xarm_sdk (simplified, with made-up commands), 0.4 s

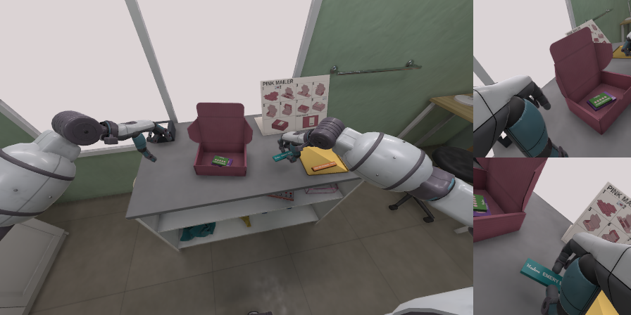R 676 -317 69, 0 1 -100, 97 24 0, 13, tips 25 34 133, 26 80 135, 9 55 79. L 700 234 177, 4 -27 -96, -86 49 -17, 59, tips 21 -4 154, 21 -112 155, 9 -54 93. Base. Head -8 49. Camera 204 -11 635, 65 -9 -75, -14 -99 0
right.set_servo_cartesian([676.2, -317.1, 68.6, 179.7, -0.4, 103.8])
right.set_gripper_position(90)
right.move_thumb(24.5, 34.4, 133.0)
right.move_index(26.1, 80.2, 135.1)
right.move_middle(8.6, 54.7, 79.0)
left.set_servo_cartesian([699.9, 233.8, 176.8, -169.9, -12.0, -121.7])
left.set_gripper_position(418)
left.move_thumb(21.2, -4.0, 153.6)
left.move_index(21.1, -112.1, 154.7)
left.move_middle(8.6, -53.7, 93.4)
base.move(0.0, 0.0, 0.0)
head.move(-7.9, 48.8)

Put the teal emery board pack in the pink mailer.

right.set_servo_cartesian([646.1, -227.6, 86.6, 179.8, -0.7, 110.3])
right.set_gripper_position(0)
right.move_thumb(24.6, 38.9, 131.1)
right.move_index(27.1, 74.1, 132.9)
right.move_middle(8.6, 54.8, 78.9)
left.set_servo_cartesian([699.8, 233.8, 176.9, -169.8, -12.1, -121.7])
left.set_gripper_position(421)
left.move_thumb(20.9, -3.7, 153.5)
left.move_index(21.1, -112.3, 154.7)
left.move_middle(8.4, -53.5, 93.9)
base.move(0.0, -0.1, 0.0)
